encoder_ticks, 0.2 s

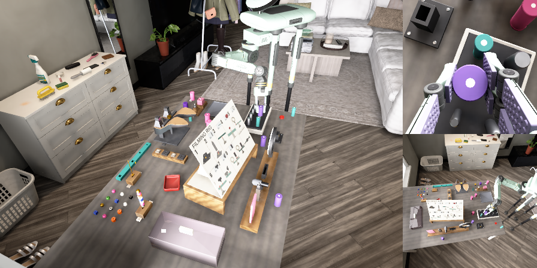R joints -10 102 -87 105 -102 73 58, 501 544 137, 24 43 -87, 88 -48 0, 30. Torso joints 611. Base. Camera 1404 1653 1063, -31 -72 -62, -90 44 -6
1929,3208,1056,3240,882,2879,2710,30,611,0,0,2048

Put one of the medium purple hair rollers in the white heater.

1929,3187,1028,3252,849,2861,2726,20,611,0,0,2048
